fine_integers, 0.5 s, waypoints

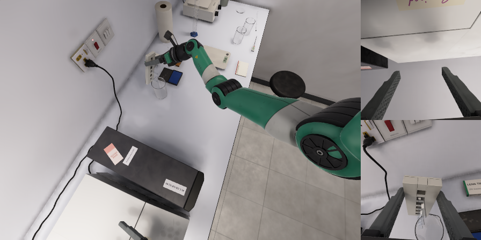R 551 -490 263, 86 9 -51, -11 -93 -34, 59. L 334 200 275, 89 0 -46, 0 100 0, 80. Base. Camera 221 -52 812, 13 -34 -93, -93 -37 0
55120,-49026,26272,-25039,3875,-13957,5940,33437,19990,27513,-19,20459,38,8000,0,0,0

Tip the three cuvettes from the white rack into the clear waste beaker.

53754,-48870,25950,-23725,3374,-16158,4960,33453,19989,27495,-17,20454,36,8000,-4,0,0
